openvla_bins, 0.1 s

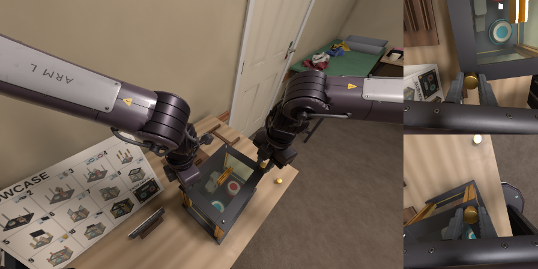R 207 105 505, 0 69 72, 49 63 -61, 23. L -52 150 463, 0 70 72, 56 59 -58, 23. Base. Head 3 46. Camera 642, 0 -70 -72

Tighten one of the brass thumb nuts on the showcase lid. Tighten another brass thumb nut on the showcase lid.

128 128 128 128 159 161 36 128 128 128 128 159 160 36 128 128 128 128 128
